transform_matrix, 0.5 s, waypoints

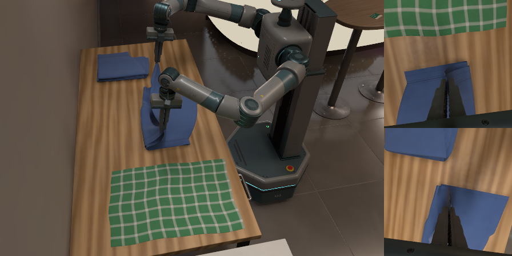R 694 -57 1010, 15 0 -99, -99 0 -15, 3. L 728 352 917, 15 0 -99, 99 -1 15, 5. Base. Camera 834 1490 1972, -15 -71 -68, -98 20 0
right matrix: -0.004 -0.988 0.152 0.694 -1.000 0.004 -0.002 -0.057 0.001 -0.152 -0.988 1.010; gripper: 0.003
left matrix: 0.012 0.988 0.151 0.728 1.000 -0.012 -0.002 0.352 0.000 0.151 -0.989 0.917; gripper: 0.005
base: 0.000 0.000 0.000

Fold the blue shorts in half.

right matrix: -0.005 -0.957 0.290 0.652 -1.000 0.005 0.000 -0.059 -0.001 -0.290 -0.957 0.988; gripper: 0.001
left matrix: 0.012 0.957 0.289 0.707 1.000 -0.011 -0.003 0.353 0.000 0.289 -0.957 0.908
